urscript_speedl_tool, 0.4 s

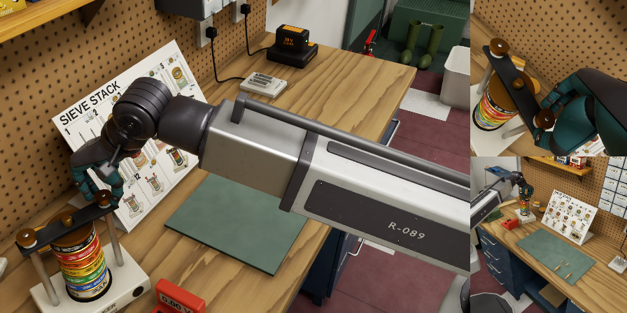R -229 556 562, 2 100 0, -91 2 41, 32, tips 14 24 122, 23 70 123, 6 71 123, -8 30 75, -17 31 66. Base. Camera 794, 0 64 77, 100 0 0

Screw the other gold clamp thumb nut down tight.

speedl(in_tool([0.000, -0.002, -0.001, 0.00, 0.00, -2.24]), a=5)
rq_move(168)
set_thumb([0.003, 0.000, 0.000])
set_index([0.000, 0.003, 0.000])
set_middle([0.000, 0.000, 0.000])
set_ring([0.000, 0.002, 0.006])
set_little([-0.003, 0.001, 0.006])
set_base([0.000, 0.000, 0.000])
